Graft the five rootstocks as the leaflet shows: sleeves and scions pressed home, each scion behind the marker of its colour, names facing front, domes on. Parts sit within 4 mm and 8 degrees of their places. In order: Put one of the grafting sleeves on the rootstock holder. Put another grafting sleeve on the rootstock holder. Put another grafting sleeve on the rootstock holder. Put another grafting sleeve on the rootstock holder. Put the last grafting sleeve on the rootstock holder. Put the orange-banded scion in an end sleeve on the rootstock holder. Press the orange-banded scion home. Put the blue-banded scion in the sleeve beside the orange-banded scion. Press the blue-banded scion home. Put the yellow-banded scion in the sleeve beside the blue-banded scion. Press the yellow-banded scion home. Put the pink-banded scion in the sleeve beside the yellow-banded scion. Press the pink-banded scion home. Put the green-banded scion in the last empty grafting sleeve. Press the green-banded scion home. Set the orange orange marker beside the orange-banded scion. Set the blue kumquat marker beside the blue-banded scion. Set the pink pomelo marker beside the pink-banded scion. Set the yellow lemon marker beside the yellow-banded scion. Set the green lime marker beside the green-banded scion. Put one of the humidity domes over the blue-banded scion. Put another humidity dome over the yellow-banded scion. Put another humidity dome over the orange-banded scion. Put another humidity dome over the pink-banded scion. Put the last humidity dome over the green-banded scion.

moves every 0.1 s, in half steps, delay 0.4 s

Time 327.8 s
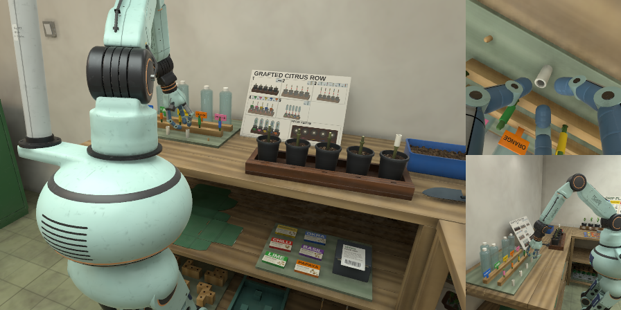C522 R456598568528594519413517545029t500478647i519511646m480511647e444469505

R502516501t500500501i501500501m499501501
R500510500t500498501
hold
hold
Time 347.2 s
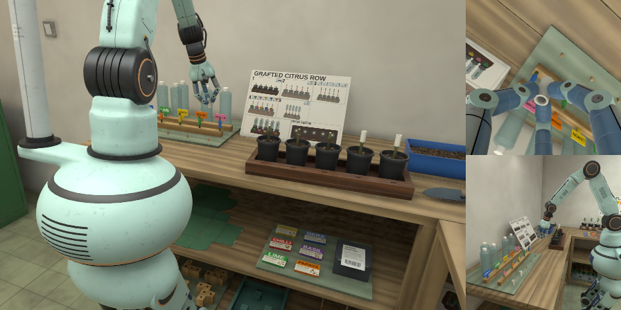C522 R487567549521595522406514530011t500486646i511507646m489507646e458446476

R591482447497510500500
R591478447497512500500
R591478447497512500500
R588478450498510499500
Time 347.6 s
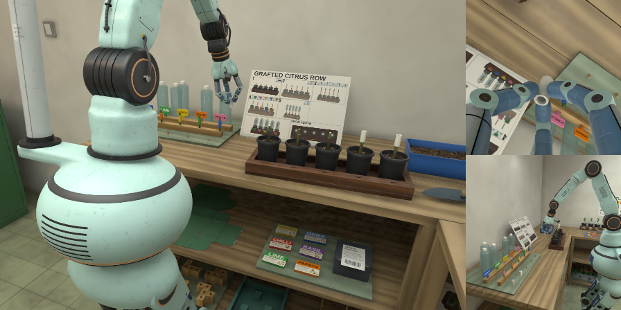C522 R507564538522596520408513537011t500486646i512506646m489507646e464444470

R590478448498510499500
R591478447497510500500
R593482448497510500500
R590486448498508499500
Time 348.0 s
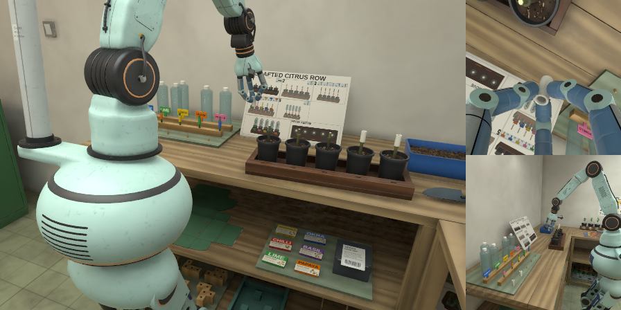C522 R527559526522596517411513544011t500486646i512506646m489507646e470443465

R591490447500508500500
R591496447500508500500
R591506447498508499500
R588516450498508499500t500506497m506495497
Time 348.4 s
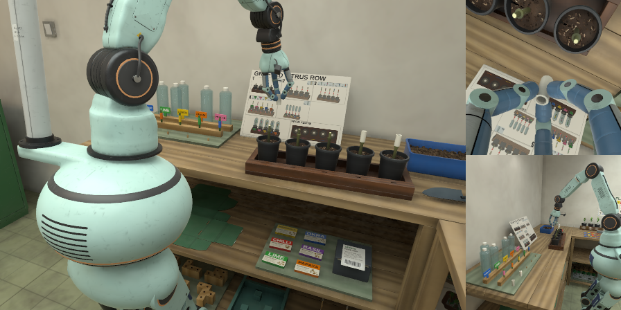C522 R547555515523596514414513550011t500486646i512506646m489507646e477445462

R584528451498508499500
R575536456498506499500
R558542466498504499500
R541542477
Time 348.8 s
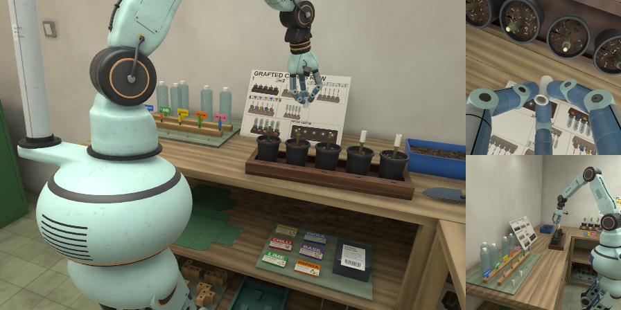C522 R567556504523597513417512555011t500486646i512506646m489507646e488449461

R522536487500502497500
R508528494
R503516497500502500500
hold
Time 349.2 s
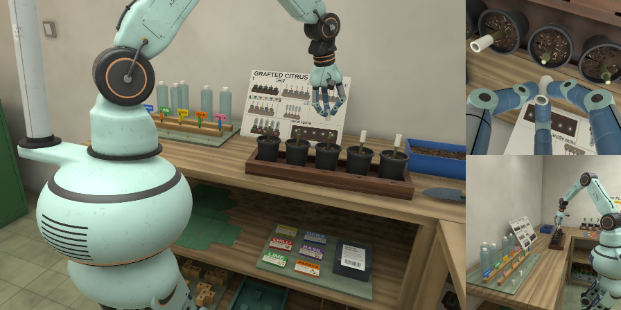C522 R580565496523597511419513557011t500486646i512506646m488506646e499457461

hold
R499500502
hold
hold
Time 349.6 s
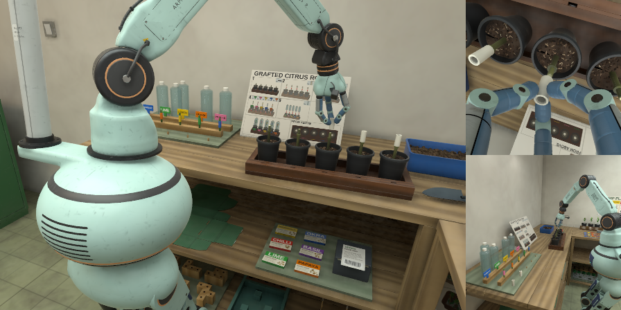C522 R582568495523597511420513558011t500486646i512506646m488506646e501458462

R500502500
R500508500
R499512502
R497512503
R499510502
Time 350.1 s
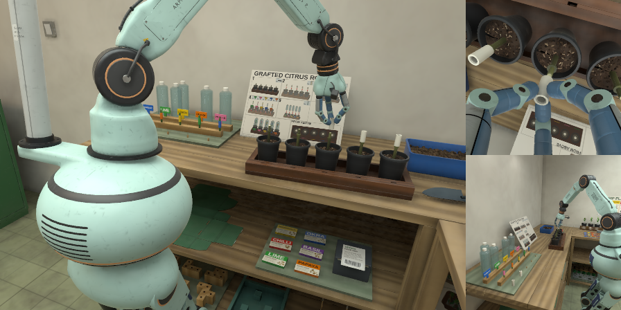C522 R582569496524597511420513558011t500486646i512506646m488506646e501458462

R500510500
R500512500
R500512500
R501510498
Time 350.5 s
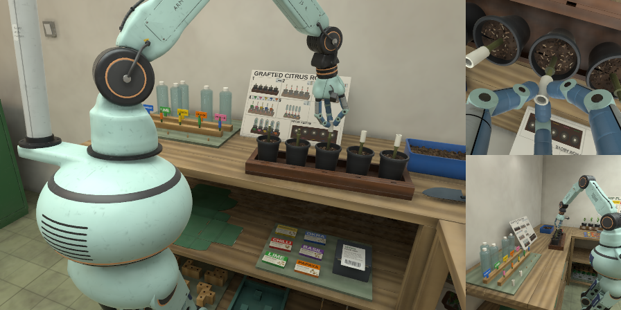C522 R581571496523597511420513558011t500486646i512506646m488506646e502459462

R501510498
R501512498
R500508500
R500504500
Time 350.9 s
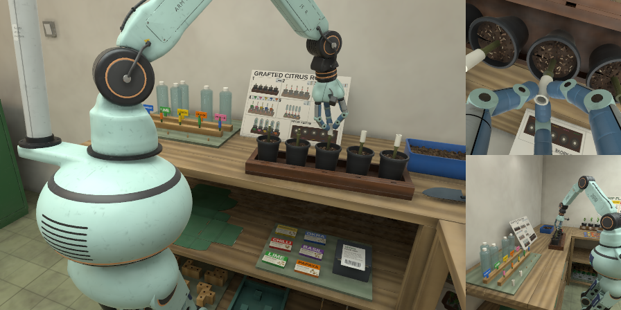C522 R581574496523597511420513558011t500486646i512506646m488506646e503460463

hold
hold
hold
R502506501t500511495i486492492m514492492
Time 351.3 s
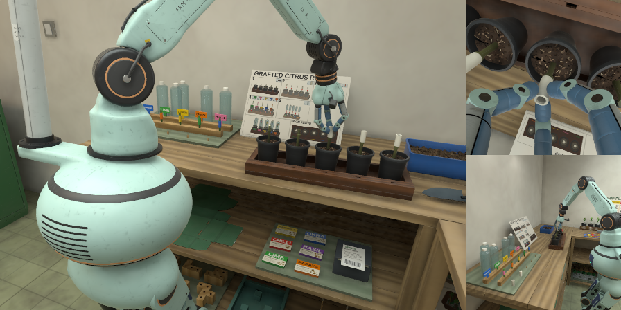C522 R581575496524597511420513558011t500486646i512506646m488506646e503461463

R502512501t500518489i478487484m522487484
R502516501t500521487i475485481m525485481
R502522501
R502526501t500521488i477485483
R503528500t500520489i476486483m524486482
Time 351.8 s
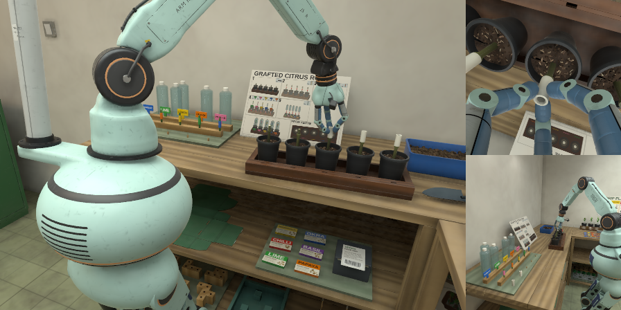C522 R582576496524597511420513558009t500486646i511506646m489506646e504462463

Ri480486485m523484482
R504514501i479486485m523484482
R504506501
R504498501
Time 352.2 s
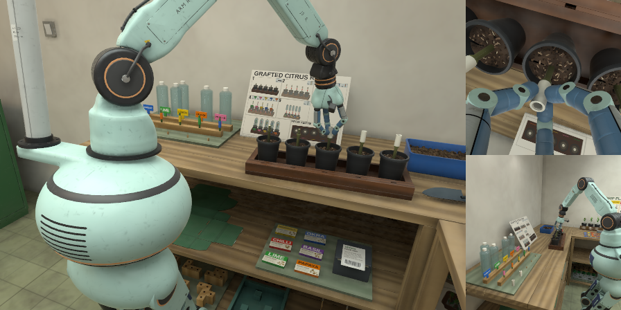C522 R581578496524597511420513558007t500486645i507506643m491507645e505463464

R504492501
R503490500
R503490500t500521488i478485483
hold
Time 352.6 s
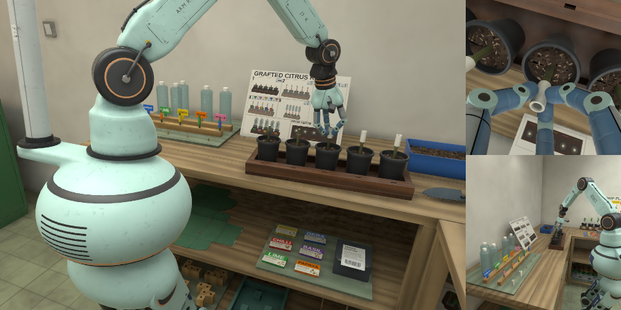C522 R581578496523597511420513558007t500486646i507506643m492508645e505463464

hold
R500500500500500500500
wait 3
R500500500
hold
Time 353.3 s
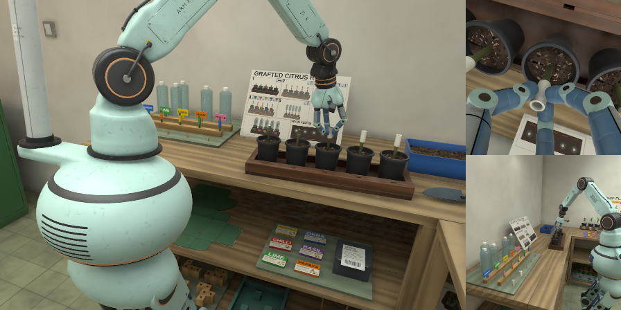C522 R581578495522597511420512558007t500485646i507506644m491508645e505462464

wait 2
R500500500500500500500t500516492i485489489m517488488
Rt500505498i495497497m505496497
Rt500499500i501501500m499501500
Rt500497500i503502500m497502500
Rt500496499i503502500m497502499
hold
Rt500499500i503501501m497501500
Ri505501501m496501501
R500496500t500497501i508503502m494502501
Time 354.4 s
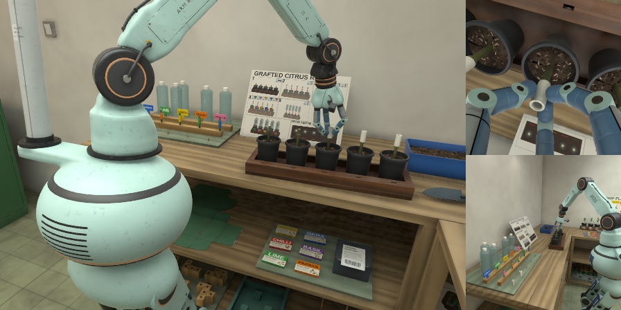C522 R581578495522597511420512558013t500482647i509508644m489509646e505462464

R500478500500500497500i507503502
R497460500i505502502m496501501
R482448506501498498500i503501501
R464446514500496500500
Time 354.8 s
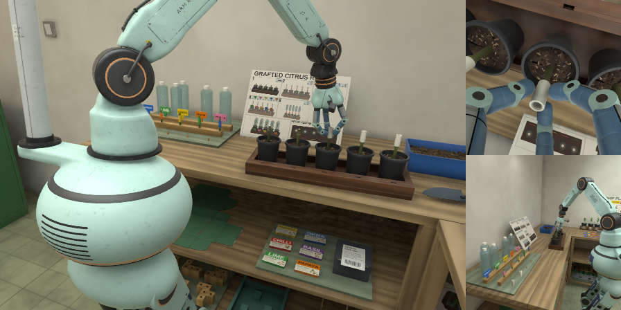C522 R581578496522597511420512558020t500480646i514509645m485510646e504462463

R441450526500494500500m499500500
R425456535502492501500i501500500
R414464542500490503500
R408476545499490502500
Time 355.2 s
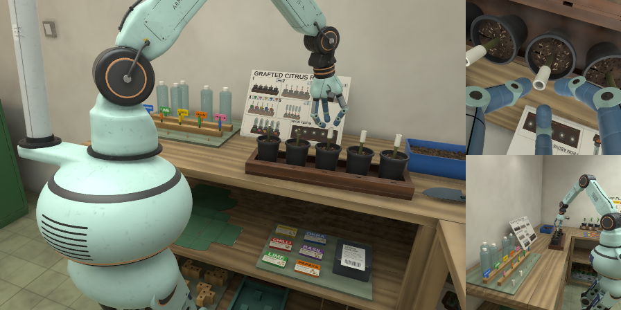C522 R577567497524596511419513557028t500478647i519511647m481511647e498456462

R406486548500490500500
R407494549502488501500
R407502549500488503500
R406508548500486503500
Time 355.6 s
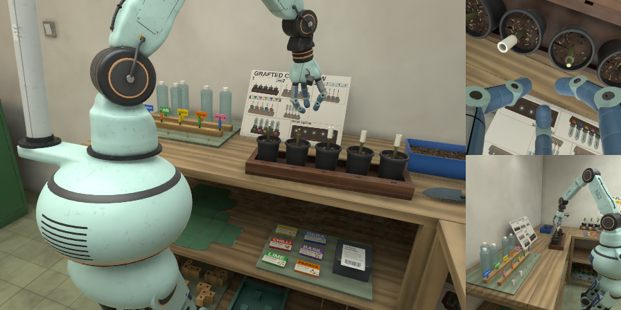C522 R559559505523596513415513551029t500477647i519511647m481511646e484448462

R407512549502486501500
R407516549502486501500
R406520548502486501500
R406520548502486501500
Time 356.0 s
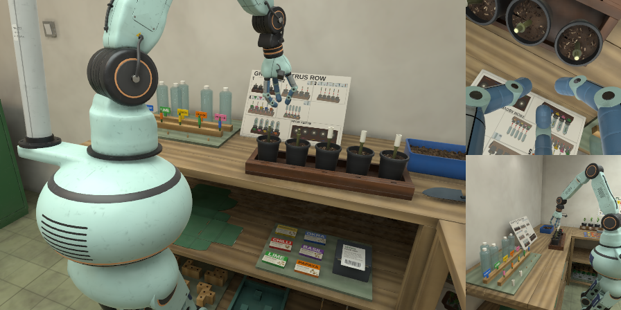C522 R538559516522596515411513543029t500477647i520511647m480511646e474444463

R409518548502486501500
R407520549502484501500
R406520548502484501500
R404518547502484501500
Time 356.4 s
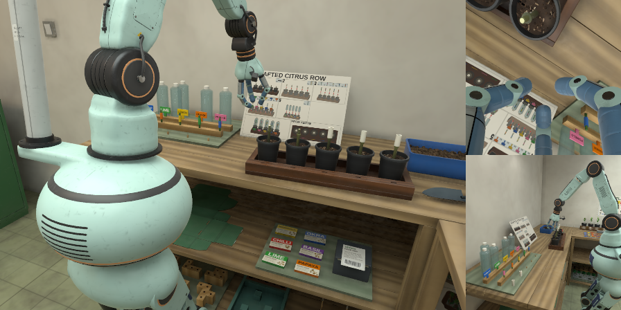C522 R518563526520596518407513534029t500477647i520511647m480511646e467443465

R406514548503486500500
R407514547503486500500
R404514547502484501500
R404512547502484501500
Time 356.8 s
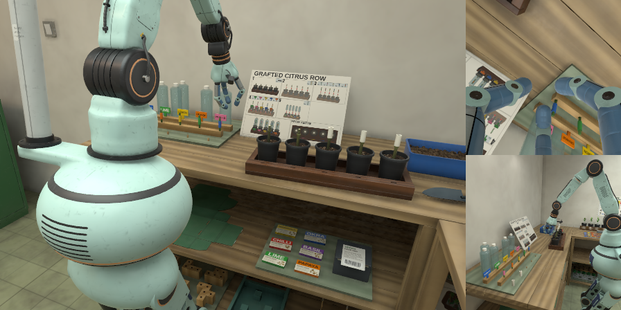C522 R497567536518596521404513523029t500477647i520511647m480511646e461443470

R404512547503486500500
R403514548503486500500
R404514547503486500500
R407516547503486500500
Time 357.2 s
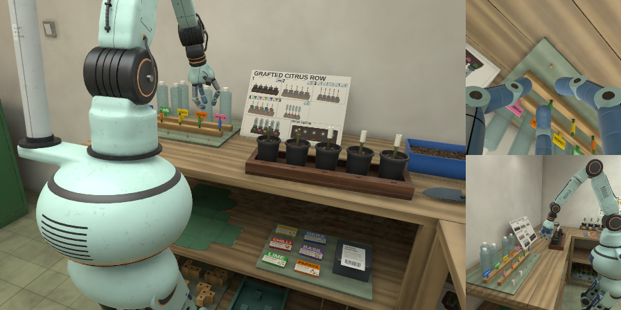C522 R476570546516596524402514512029t500477647i520511647m480511646e455445475

R409518548503486500500
R409522548503486500500
R410528549503488500500
R412532550503488500500
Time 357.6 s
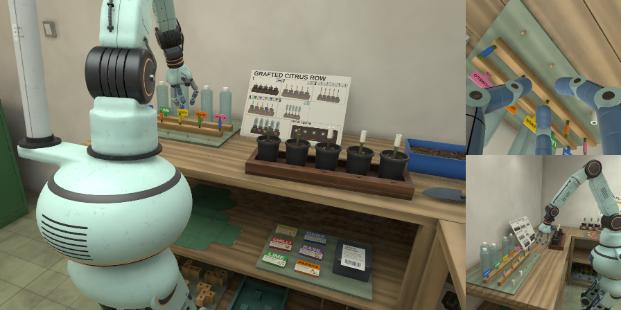C522 R455573557515595527401515502029t500477647i520511647m480511646e448449482

R413536552503488500500
R419542551503490500500
R428546549503492500500
R437550546503492500500
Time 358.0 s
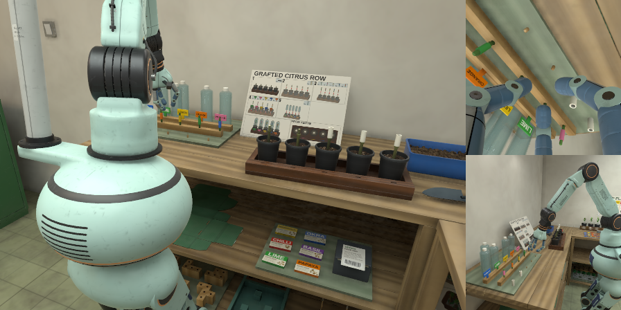C522 R435579567514595529402516493029t500477647i520511647m480511646e439456492

R450548539502494501500
R468544531502496501500
R483536523503496500500
R493526515
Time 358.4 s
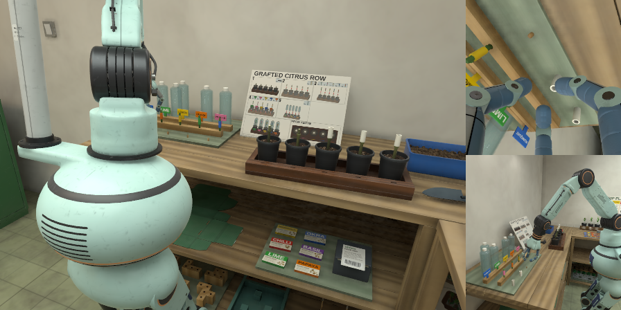C522 R419589578512594531402517487029t500477647i520511647m480511646e430467502

R499512507
R502504501
hold
hold
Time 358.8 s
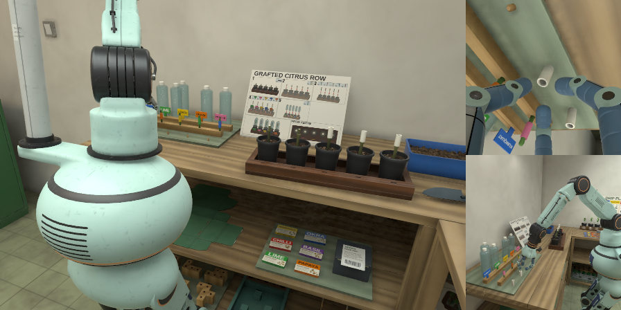C522 R414597583512594532403517485029t500477647i520511647m480511646e427475507

R502510507t500502500i499499500m501499500
R505522512t500505498i494497498m505497498
R505530512t500501500i499500500m500499500
R502528510t500504499i496498499m504498499
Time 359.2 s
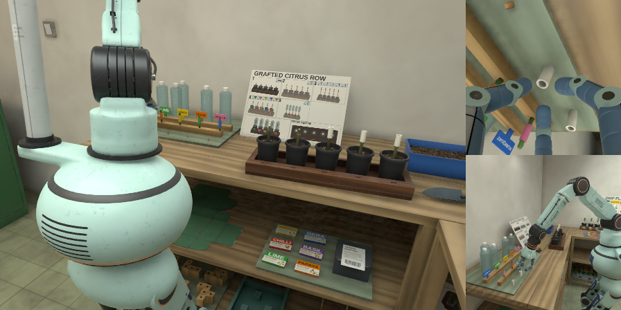C522 R414597584511594533403517485029t500477647i520511647m480511646e427475507

R502524504t500499501i501501501m499501501
R502518501
Rm499501501
hold
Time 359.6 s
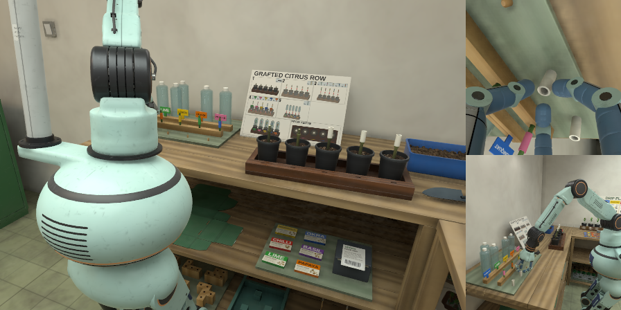C522 R415603586511594532403517485023t500480646i517510646m483510646e427480510

Ri501500500
Rt500505500i496497500m504497500
hold
Rt500506500m505497500
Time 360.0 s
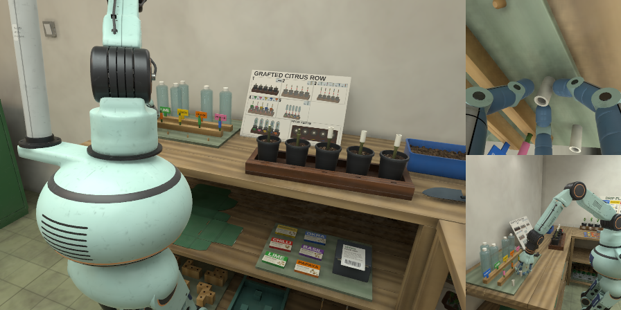C522 R415605586511594533403517485024t500480647i517510647m482510647e427482511

Rt500505500i495497500m505497500
Rt500505500i495497500m505498500
Rt500501499i499500499m501499499
Rt500504498i495497497m505497497
Rt500506496i493496495m508495495
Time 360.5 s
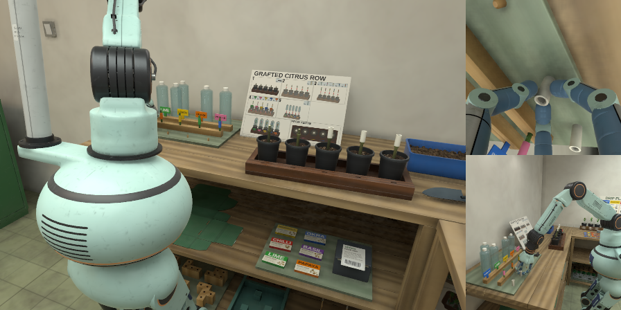C522 R415605586511594533403517485015t500485647i514508647m486508647e427481511

R500498500
R500492500
R500482500
R500474500
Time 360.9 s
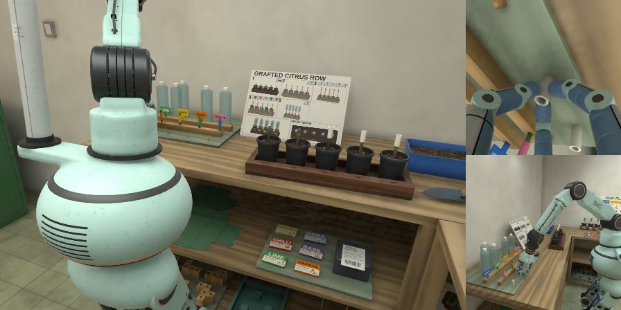C522 R415605586511594533403517485012t500487647i513507647m487507647e427481511

R500470500
R500472500
R500478500i493496497m508495496
hold
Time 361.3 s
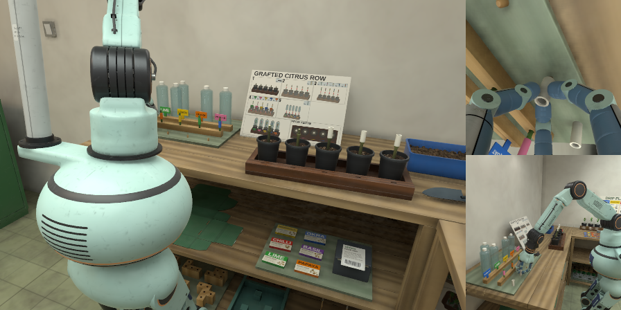C522 R415602586511594533403517485011t500487646i512507646m488507647e427479510

Rt500506498
hold
hold
R501486498
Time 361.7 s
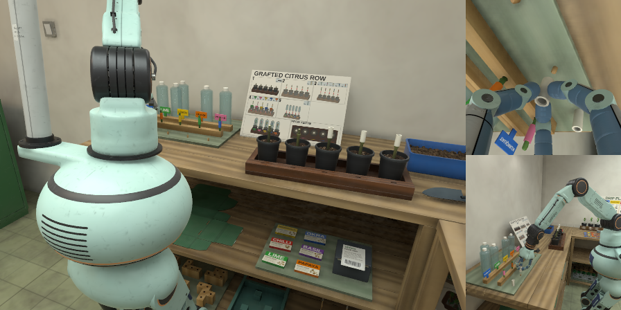C522 R415597586511594533403517485011t500487646i512507646m488507647e427476508

R507470495
R522454487499502502500
R540446479499506502500
R556442466497506500500
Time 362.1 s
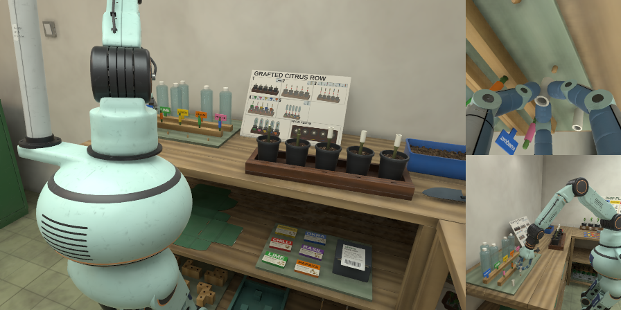C522 R415597586511594533403517485011t500487647i512507646m488507647e428476508

R571442458497508500500
R576448455499510502500
R580452453499510502500
R584458451497510500500
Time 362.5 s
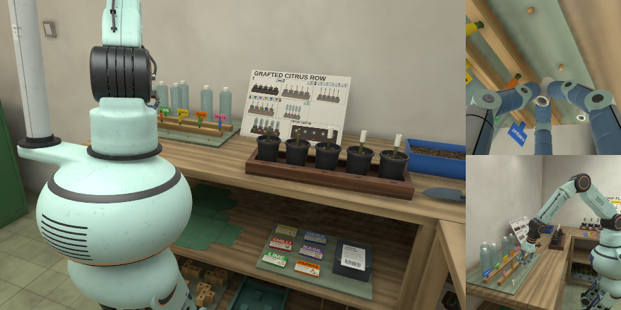C522 R421587582512594532402516487011t500487647i512507646m488507647e433466501

R587464451497512500500
R588470450497512500500
R590474448497512500500
R588478447499512502500
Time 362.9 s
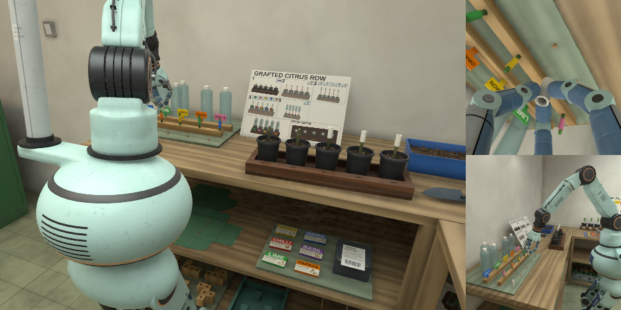C522 R438575572513594531401515494011t500487647i512507646m488507647e442455491

R587480448499514502500
R591482447497514500500
R590484448497514500500
R591484447497514500500
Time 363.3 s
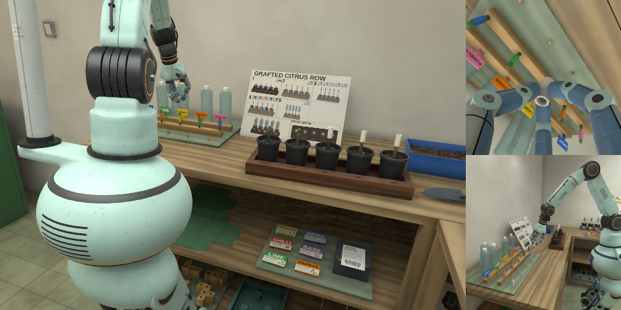C522 R458569561514595528401514502011t500487647i512507646m488507647e450448481

R591482447497514500500
R591482447497514500500
R590480448497514500500
R588478447497514500500t500506497i492497496m508494495
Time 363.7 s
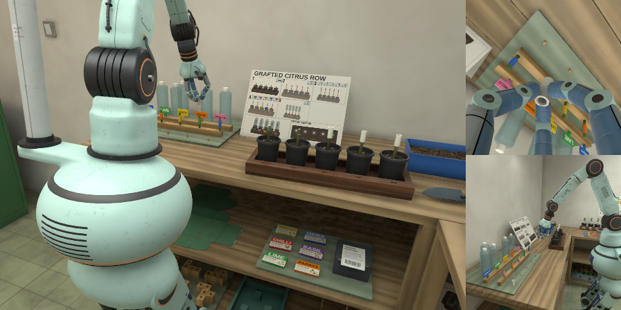C522 R477565550515595526402513512011t500487647i512507646m488507647e456444472

R591478447499514502500
R590478448500514500500
R590478448498514499500
R588482447498514499500
